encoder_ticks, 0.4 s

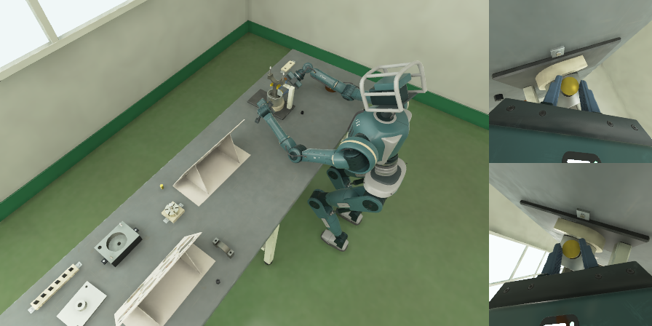R joints 55 25 -26 63 -100 73 88, 662 -163 68, 39 72 -57, -84 3 -54, 33. L joints 57 4 -24 58 -118 70 93, 667 -3 67, 35 -74 -57, 84 -2 54, 33. Torso joints 278. Base. Camera -46 1217 1409, 35 -47 -81, -82 -58 -1
2672,2330,1753,2763,911,2873,3044,33,2697,2089,1770,2704,706,2841,3109,33,278,0,0,2048

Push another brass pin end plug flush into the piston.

2671,2318,1744,2773,901,2861,3061,25,2705,2071,1763,2685,706,2832,3110,25,279,0,0,2048
